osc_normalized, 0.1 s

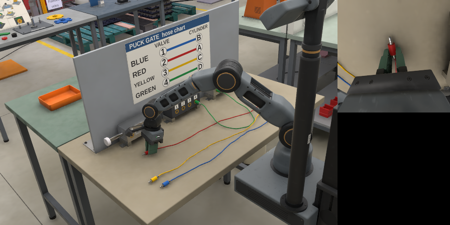R 516 329 15, 3 17 -99, 99 -16 0, 14. Base. Camera -538 1022 911, 69 -53 -50, -64 -76 -9

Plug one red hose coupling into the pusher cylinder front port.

[0.001, 0.001, 0.013, -0.001, -0.002, -0.020, 0.99, 0.000, 0.000, 0.000]
